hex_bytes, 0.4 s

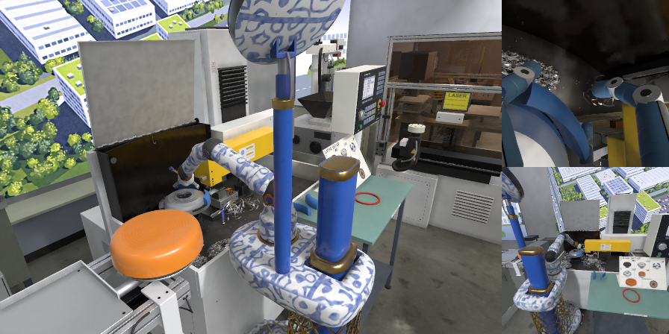R -396 723 1583, -20 58 79, 85 -30 43, 79, tips 0 -63 146, 15 8 140, -52 32 145. Base. Camera 947, -1 38 93, 100 4 0

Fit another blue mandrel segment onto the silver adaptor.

7A27D78448008008008D6800800800800800800800800800800800800
